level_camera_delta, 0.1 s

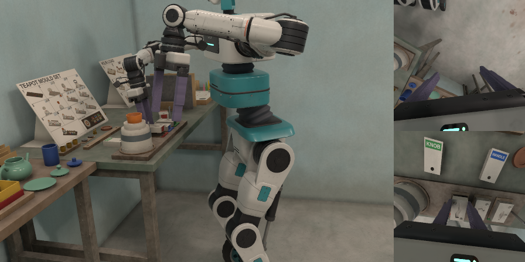R -226 439 1577, 16 99 -5, 28 1 96, 45. L -103 263 1079, -18 98 -10, 49 0 -87, 128. Base. Camera 496, -2 29 96, 100 6 0

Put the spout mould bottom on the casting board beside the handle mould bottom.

R500502500500500500490 L500500500 B500500500
